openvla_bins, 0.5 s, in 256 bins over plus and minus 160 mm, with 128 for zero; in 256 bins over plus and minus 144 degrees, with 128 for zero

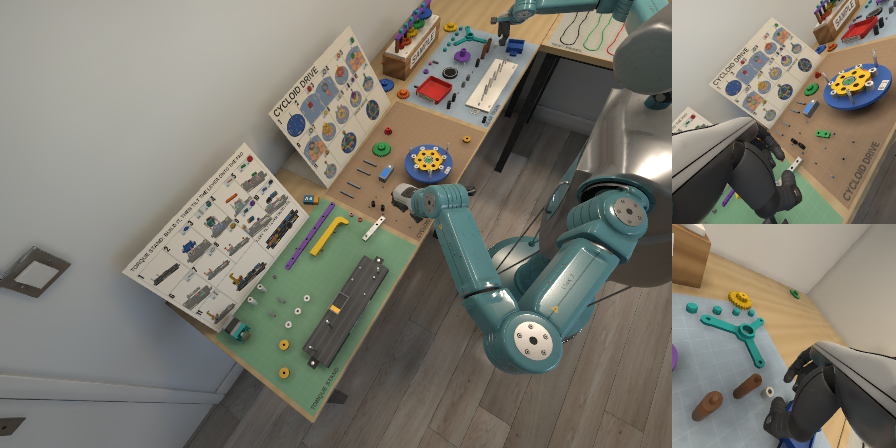R 621 -694 1298, 13 47 87, 12 -88 46, 15, tips 18 26 107, 17 68 108, 6 43 74. L 185 -29 893, 13 47 87, 63 64 -44, 9, tips 17 -30 106, 18 -65 108, 6 -43 74. Base. Camera 916, -13 -47 -87

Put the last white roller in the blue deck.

127 136 146 128 128 128 38 128 128 128 128 128 128 128 128 128 128 128 128 128 128 128 24 128 128 128 128 128 128 128 128 128 128 128 128
